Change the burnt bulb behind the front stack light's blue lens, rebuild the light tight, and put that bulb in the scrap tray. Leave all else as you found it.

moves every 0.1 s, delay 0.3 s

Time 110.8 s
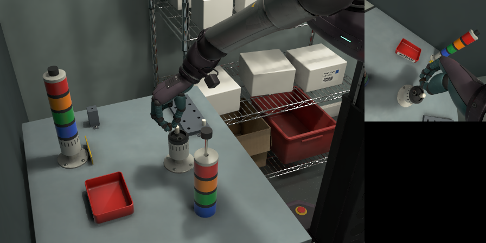C537 R489667467500600500402500478004t515537624i524556626m506555625r490543556l478542551e560561424

R452526465500494501500e477523515
R453531467500494501500e476529517
R456534469499494501500
R460534472499495501500
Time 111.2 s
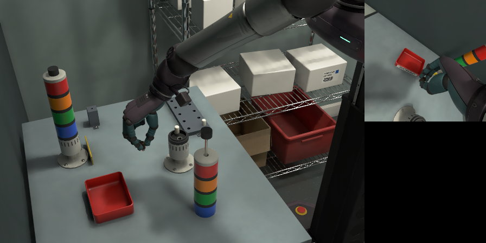C537 R472673455500600500404501471003t515537624i524556626m506555625r490543556l478542551e554564428

R466530476499496501500
R475522482500497501500
R484514488
R492507494
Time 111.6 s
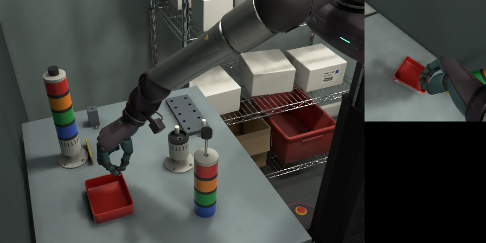C537 R458684444500600500406500465003t515537624i524556626m506555625r490543556l478542551e546573434

hold
hold
hold
R501501501
